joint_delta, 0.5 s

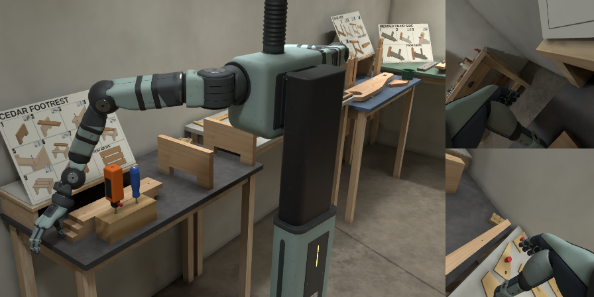R joints 78 78 98 113 52 18 -72, 485 -338 217, 0 0 -100, 99 17 0, 80, tips 13 -7 104, 17 85 105, 3 86 105, -11 86 102. L joints 90 47 17 71 43 9 43, 376 594 19, 0 1 -100, 14 -99 -1, 81, tips 13 10 104, 18 -89 104, 3 -89 105, -11 -90 102. Torso joints 806. Base. Camera -859 1093 832, 66 -65 -38, -69 -72 2

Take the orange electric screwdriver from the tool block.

R500500500499500500500501m500501500 L514469523567549531566500t500503499i500500500m500500500r500500500 B500500500
